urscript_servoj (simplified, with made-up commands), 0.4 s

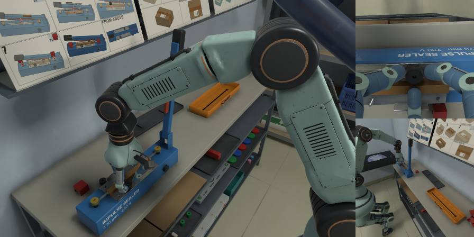R joints -20 15 96 -4 58 -36, 449 163 933, 1 0 -100, 53 85 1, 28, tips 0 -22 147, 19 11 147, -19 11 147. Torso joints 165. Base. Camera 51 498 1489, 47 -68 -57, -82 -58 1
servoj([-0.3508, 0.2668, 1.6684, -0.0776, 1.0191, -0.6251])
rq_move(205)
set_thumb([0.000, -0.022, 0.147])
set_index([0.019, 0.011, 0.147])
set_middle([-0.019, 0.011, 0.147])
set_torso([0.165])
set_base([0.000, 0.000, 0.0000])

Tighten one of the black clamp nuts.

servoj([-0.3520, 0.2710, 1.6621, -0.0795, 1.0280, -1.5823])
rq_move(206)
set_thumb([0.000, -0.021, 0.147])
set_middle([-0.018, 0.011, 0.147])
